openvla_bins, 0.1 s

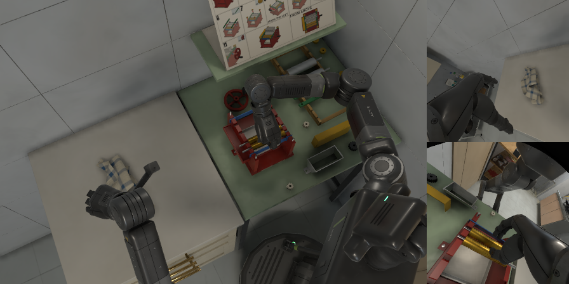R 190 -17 1306, -1 31 95, 42 86 -28, 27, tips 15 25 124, 24 67 125, 8 68 126, -10 43 56, -22 42 51. L -243 163 970, 3 42 91, 89 40 -22, 96, tips 15 12 123, 21 -106 124, 4 -106 125, -13 -107 122, -28 -104 102. Base. Camera 1329, -3 -42 -91

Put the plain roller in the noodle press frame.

128 126 124 128 128 128 73 128 128 128 128 129 128 127 128 128 128 127 130 128 127 130 128 128 128 128 128 128 255 128 128 128 128 128 128 128 128 128 128 128 128 128 128 128 128 128 128
